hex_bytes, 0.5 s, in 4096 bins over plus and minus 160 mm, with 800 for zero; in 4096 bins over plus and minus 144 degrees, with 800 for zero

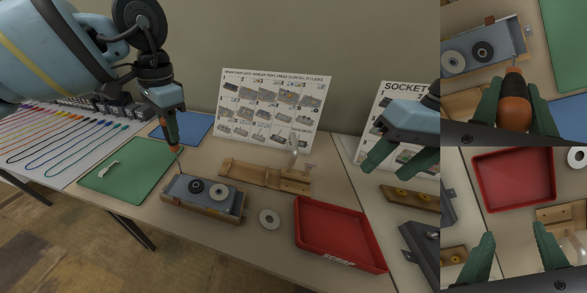R 310 210 180, 0 100 0, -95 0 30, 46. L -121 209 294, 0 100 1, -66 -1 75, 29. Base. Camera 419, 0 65 76, 100 0 0

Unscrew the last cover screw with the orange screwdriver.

8008008008008008009297FD8068428027FA637FFF800800800
